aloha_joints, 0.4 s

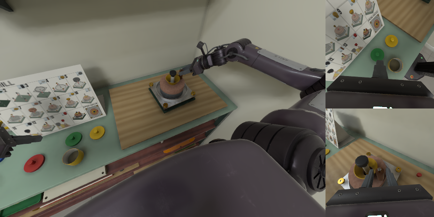R joints 131 91 -133 100 -40 22 -110, 556 -390 1041, 62 49 -62, 62 -78 0, 34. L joints 128 83 -126 105 -65 22 -123, 482 340 1017, 25 -43 -87, -87 -50 0, 0. Torso joints 737. Base. Head -27 54. Camera 119 -34 1438, 51 -27 -82, -46 -89 0
[2.236, 1.440, -2.201, 1.836, -1.140, 0.392, -2.142, 0.00, 2.287, 1.596, -2.325, 1.743, -0.702, 0.384, -1.926, 0.31, 0.737, 0.000, 0.000, 0.000, -0.476, 0.951]

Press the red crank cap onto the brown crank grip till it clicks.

[2.235, 1.438, -2.201, 1.834, -1.138, 0.393, -2.142, 0.00, 2.328, 1.513, -2.225, 1.695, -0.843, 0.315, -1.793, 0.43, 0.737, 0.000, 0.000, 0.000, -0.476, 0.951]
